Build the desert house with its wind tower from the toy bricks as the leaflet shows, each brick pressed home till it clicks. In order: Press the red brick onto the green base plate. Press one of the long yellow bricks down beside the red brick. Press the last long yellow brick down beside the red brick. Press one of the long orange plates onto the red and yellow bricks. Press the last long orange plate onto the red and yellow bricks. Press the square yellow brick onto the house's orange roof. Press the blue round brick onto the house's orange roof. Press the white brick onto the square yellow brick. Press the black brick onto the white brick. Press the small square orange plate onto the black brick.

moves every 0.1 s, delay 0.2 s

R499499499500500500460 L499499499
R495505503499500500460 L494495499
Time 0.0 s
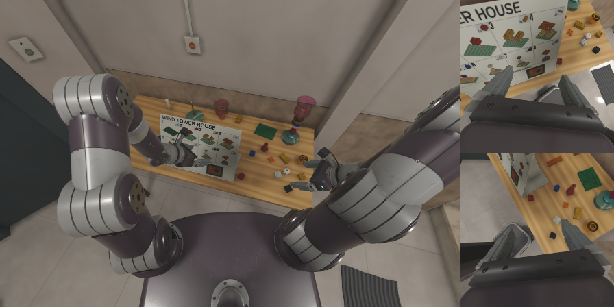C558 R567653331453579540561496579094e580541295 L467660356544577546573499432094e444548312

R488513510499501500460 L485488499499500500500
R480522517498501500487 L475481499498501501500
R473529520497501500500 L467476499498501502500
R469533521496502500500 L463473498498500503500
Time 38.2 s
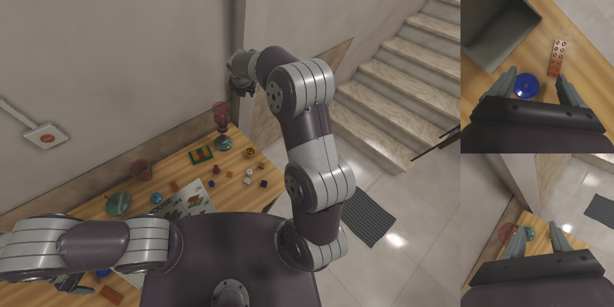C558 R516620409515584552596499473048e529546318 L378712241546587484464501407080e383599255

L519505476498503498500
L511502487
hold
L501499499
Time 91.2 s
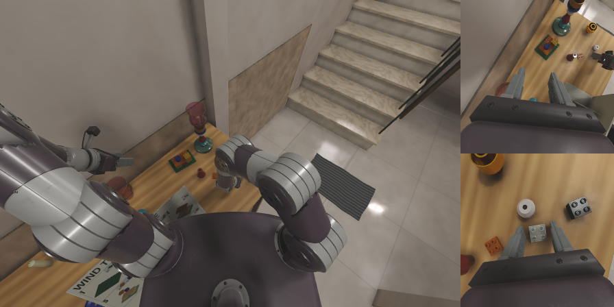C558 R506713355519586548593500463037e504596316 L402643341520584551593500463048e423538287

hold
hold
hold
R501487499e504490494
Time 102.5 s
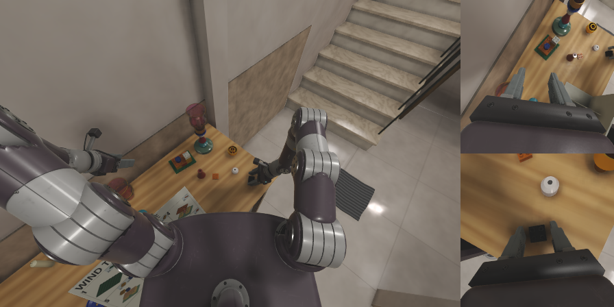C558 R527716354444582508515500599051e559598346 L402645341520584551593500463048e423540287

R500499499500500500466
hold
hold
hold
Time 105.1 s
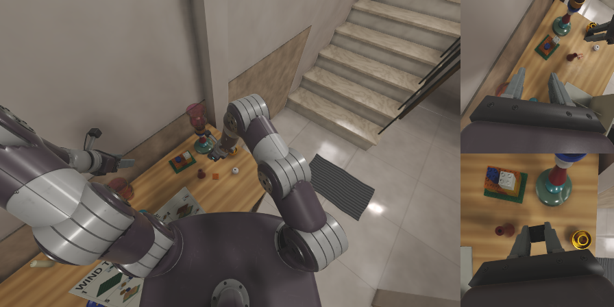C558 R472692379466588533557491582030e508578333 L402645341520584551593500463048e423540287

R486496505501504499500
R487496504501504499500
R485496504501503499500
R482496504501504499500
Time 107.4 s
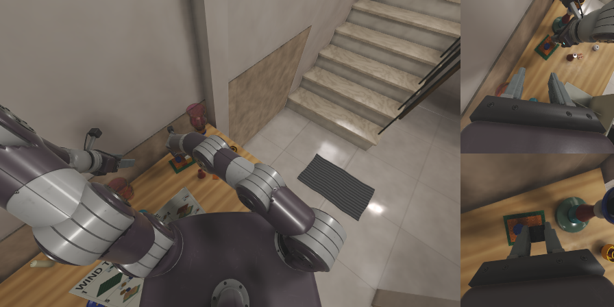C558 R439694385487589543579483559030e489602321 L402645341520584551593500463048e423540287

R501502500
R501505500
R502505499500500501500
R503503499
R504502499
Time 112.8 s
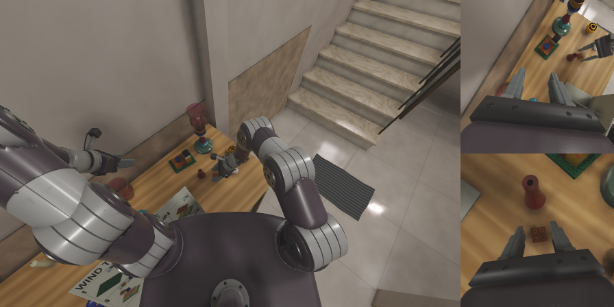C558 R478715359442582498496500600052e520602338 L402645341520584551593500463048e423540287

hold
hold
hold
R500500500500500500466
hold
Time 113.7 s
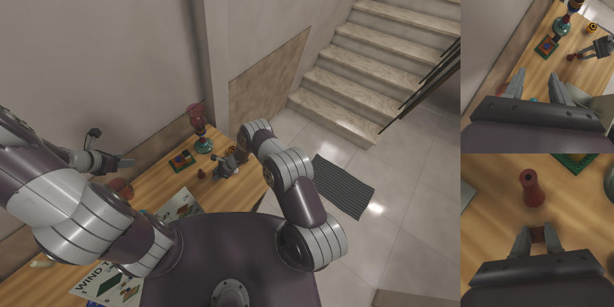C558 R478716359442582498496500600031e520603338 L402645341520584551593500463048e423540287

R500485500500501500500
R499471502501502499500
R496467511502507498500
R492468520503513497500
R487473525504516497500
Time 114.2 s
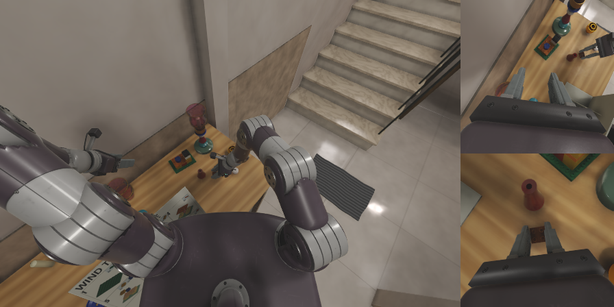C558 R478709360443582501500499600031e519594337 L402645341520584551593500463048e423540287

R483478527505517497500
R481481528505517496500
R479484527505517496500
R475485525505518496500
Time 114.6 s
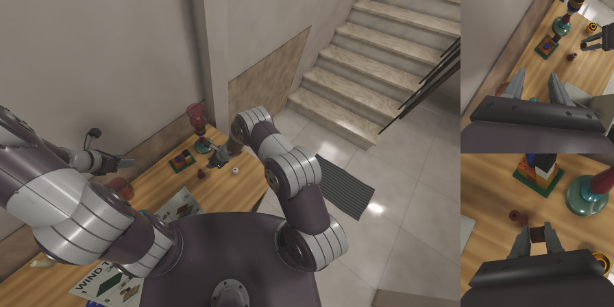C558 R471698372450584519524492597031e513586332 L402645341520584551593500463048e423540287

R473485522504518496500
R472484521504518497500
R471485518504518497500
R468485513502518497500
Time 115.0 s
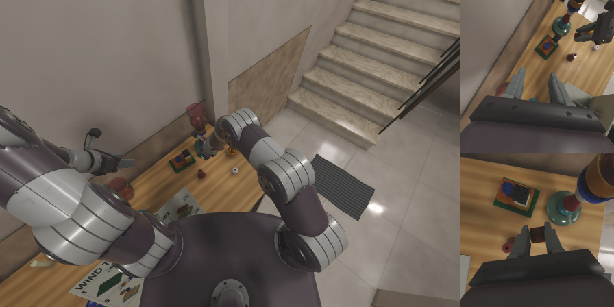C558 R460691383463586536548485586031e504585328 L402645341520584551593500463048e423540287

R467486508500518497500
R469491501497518497500
R472495496496516498500
R480505494497511499500
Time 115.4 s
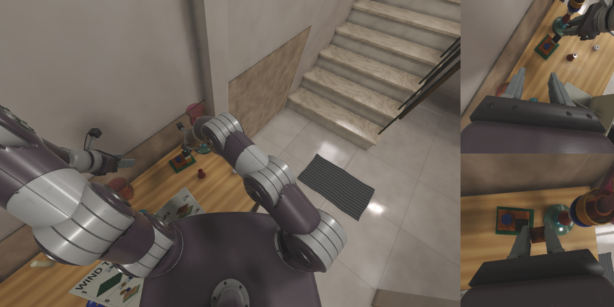C558 R446686388478587545569481570031e492588324 L402645341520584551593500463048e423540287

R491513496498506500500
R498511498
R500505499
R501502499
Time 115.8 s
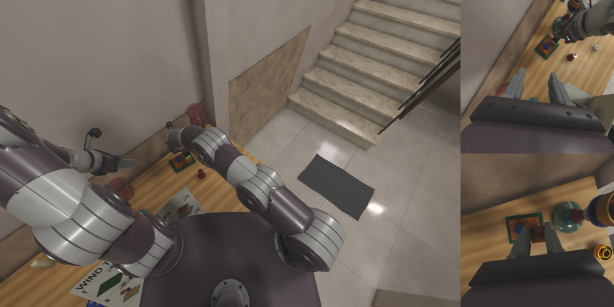C558 R439689386487589543579483560031e488597322 L403645341520584551593500463048e424540287

hold
hold
hold
R502502499
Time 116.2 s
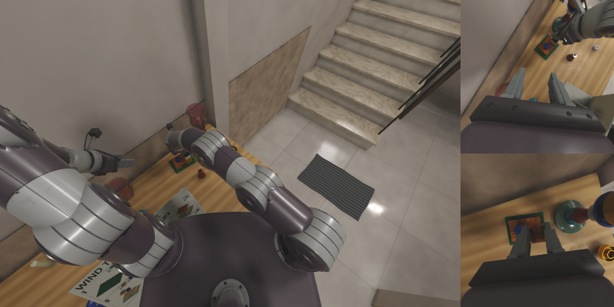C558 R438690386486589543578483560031e488598322 L402645341520584551593500463048e423540287

R503505499
R503505499
R502503499
R503501499
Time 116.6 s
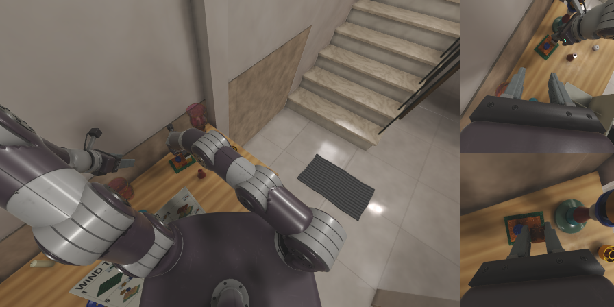C558 R439692386486589543578483560031e488599322 L402645341520584551593500463048e423540287

R505501499501501501500
R505501499502501507500
R504501499502500513500
R502501499502500514500
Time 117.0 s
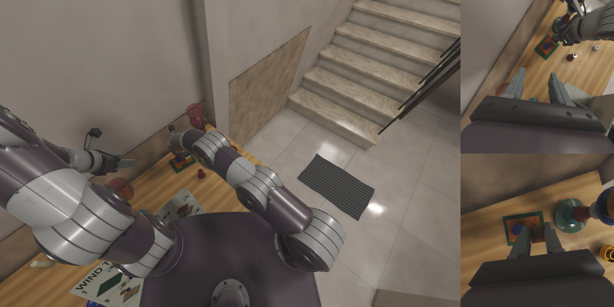C558 R440693386482588545580486559031e489597323 L403645341520584551593500463048e423540287

R501502498502500514500
R501506497500500509500
R502510496
R502513496
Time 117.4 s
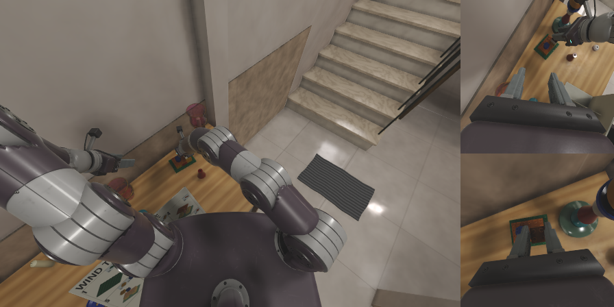C558 R439693387466581547581500559031e493596324 L402645341520584551593500463048e423540287

R502511497499500499500
R502507497
R502502497
R503500497
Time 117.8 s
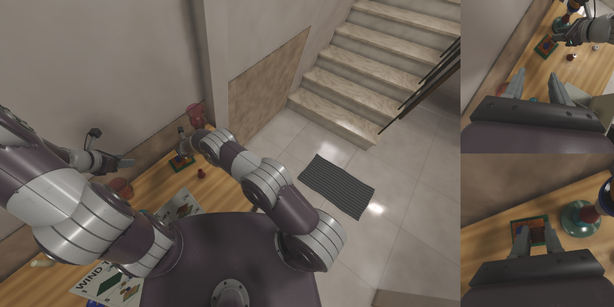C557 R439694387466581547581500559031e493597325 L402645341520584551593500463048e422540288

hold
hold
R503500498500500500529
R502500498
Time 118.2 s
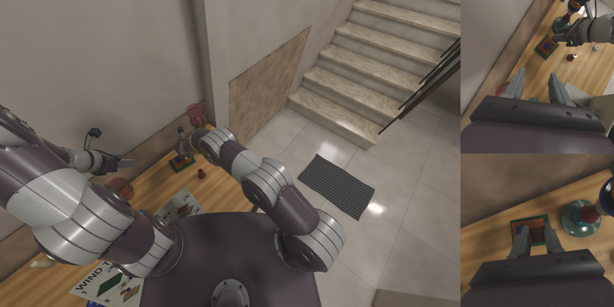C558 R440694386466582546581500559031e493596324 L402645341520584551593500463048e423540287

hold
hold
hold
hold
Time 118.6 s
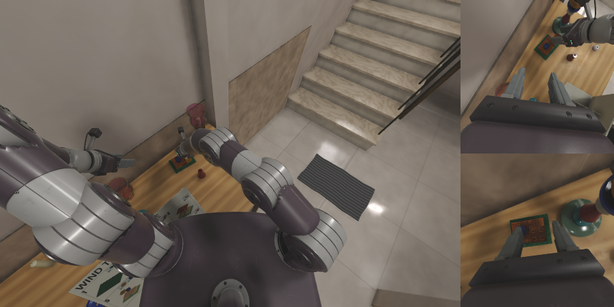C558 R440694386466582546581500559060e493597324 L402645341520584551593500463048e423540287

R502486498500500500534
R503473497
R511468488
R520469478
R527475471
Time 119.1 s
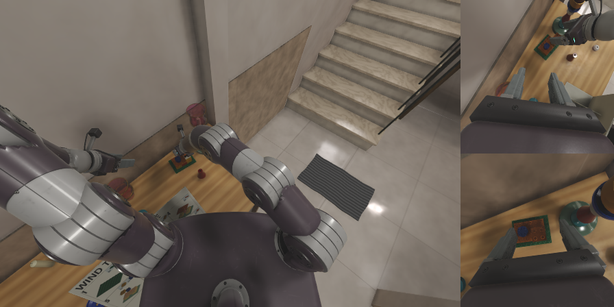C558 R441687385466582546581500559094e495587322 L402645341520584551593500463048e423540287

R530484468
R527491471
R520496479
R511499488
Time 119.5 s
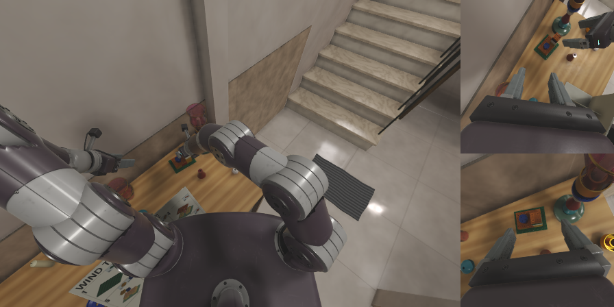C558 R451677373466581547581500559094e506579311 L402645341520584551593500463048e423540287

hold
hold
hold
hold
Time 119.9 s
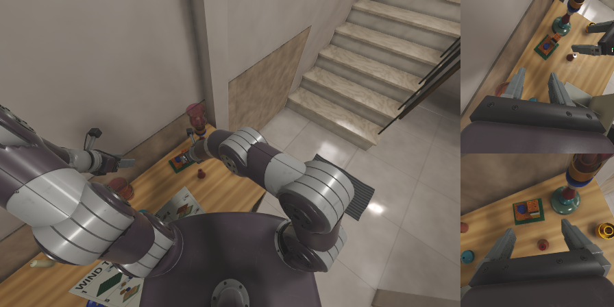C558 R455677369466582546581500559094e508578308 L402645341520584551593500463048e423540287

hold
hold
hold
hold
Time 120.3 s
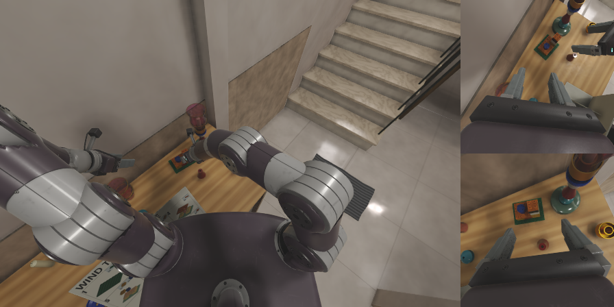C558 R455677369466582546581500559094e508578308 L402645341520584551593500463048e423540287

hold
hold
hold
hold
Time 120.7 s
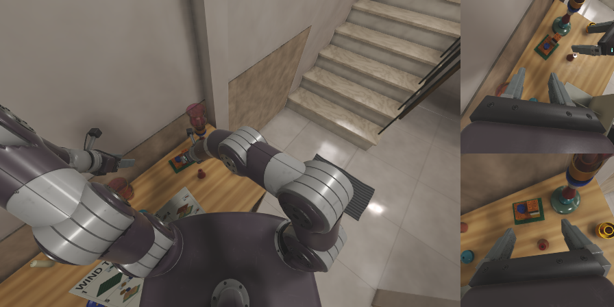C558 R455677369466582546581500559094e508578308 L402645341520584551593500463048e423540287

hold
hold
hold
hold
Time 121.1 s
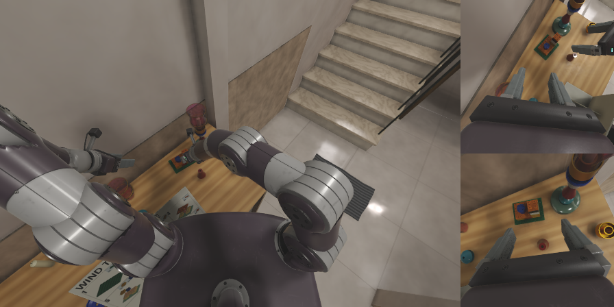C558 R455677369466582546581500559094e508578308 L402645341520584551593500463048e423540287

done
